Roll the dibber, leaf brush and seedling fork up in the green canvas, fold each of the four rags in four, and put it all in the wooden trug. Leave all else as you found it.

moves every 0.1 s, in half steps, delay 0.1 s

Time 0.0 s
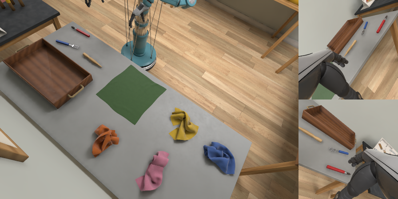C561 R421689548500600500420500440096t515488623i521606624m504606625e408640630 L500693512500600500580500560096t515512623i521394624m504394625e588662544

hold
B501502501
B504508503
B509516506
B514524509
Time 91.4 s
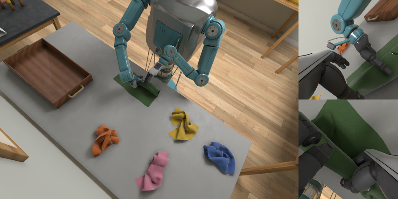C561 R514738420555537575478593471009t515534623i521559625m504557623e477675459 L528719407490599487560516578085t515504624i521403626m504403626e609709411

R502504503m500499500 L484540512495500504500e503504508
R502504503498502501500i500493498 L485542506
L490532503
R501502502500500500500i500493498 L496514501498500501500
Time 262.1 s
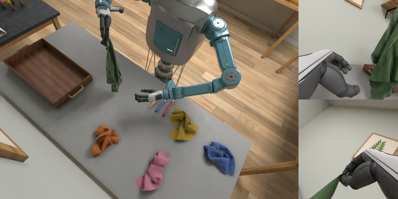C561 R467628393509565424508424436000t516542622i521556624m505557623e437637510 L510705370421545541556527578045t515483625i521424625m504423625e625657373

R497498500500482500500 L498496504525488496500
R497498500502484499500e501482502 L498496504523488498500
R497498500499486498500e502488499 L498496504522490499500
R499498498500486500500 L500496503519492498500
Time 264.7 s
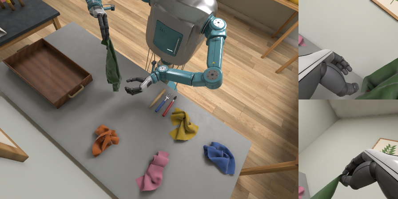C561 R467627393524565428520424439000t516542622i521556624m505557623e437635510 L492693377402519507507500600035t515477624i521427625m504427625e600658372

L494498502t500501500
hold
hold
hold
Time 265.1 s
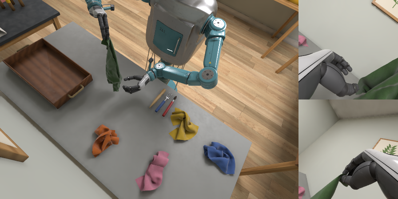C561 R467627393525565428521424439000t516542622i521556624m505557623e437635510 L489692377402518502502500600036t515479624i521428626m504427625e596660373

L487500500
L477500500
L467502500
L463504500
L464504499
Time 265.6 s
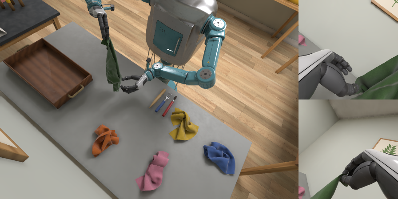C561 R467627393525565428521424439000t516542622i521556624m505557623e437636510 L485692377402517502502500600036t515479624i521428626m504427625e592660374

L472502499
L484502499
Le493494500
hold
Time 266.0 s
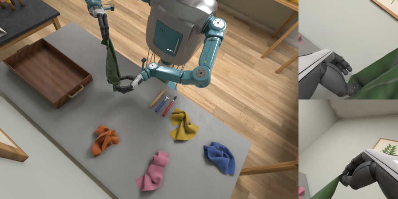C561 R467627393525565428521424439000t516542622i521556624m505557623e437635510 L479693377402517502502500600036t515479624i521428626m504427625e588661376

hold
hold
Lt500495500i500507500m500505500
hold
Li500507499m500505500
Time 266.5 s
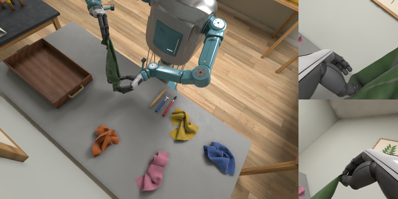C561 R467627393525565428521424439000t516542622i521556624m505557623e437636510 L479693377402518502502500600035t515478624i521429626m504428625e587661376

Lt500496500i500507499m500505500
Lt500496500i500506500m500505500
Lm500505500
Lt500496500i500504500m500505500
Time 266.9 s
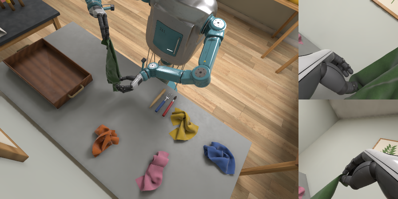C561 R467627393525565428521424439000t516542622i521556624m505557623e437636510 L480693377402518502502500600021t515472624i521438625m504435625e587661376

Lt500496500i500506500m500505500
Lt500496500i500506500m500505500
Lt500496500i500505500m500505500
Lt500496500i500506500m500505500
